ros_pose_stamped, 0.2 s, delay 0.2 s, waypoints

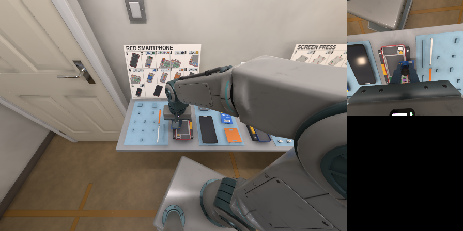R 253 293 69, 0 1 -100, -43 90 0, 19. Base. Head 26 55. Camera -12 182 553, 52 25 -82, 44 -90 0
pose: {position: {x: 0.2525, y: 0.2935, z: 0.0691}, orientation: {x: -0.219, y: 0.976, z: 0.002, w: 0.003}}
gripper: {position: 0.0185}
base: {forward: 0.0000, left: 0.0000, turn_left: 0.000}
head: {pan: 0.452, tilt: 0.959}

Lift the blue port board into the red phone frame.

pose: {position: {x: 0.2435, y: 0.2537, z: 0.0685}, orientation: {x: -0.222, y: 0.975, z: -0.005, w: 0.002}}
gripper: {position: 0.0005}
base: {forward: -0.0002, left: 0.0000, turn_left: -0.001}
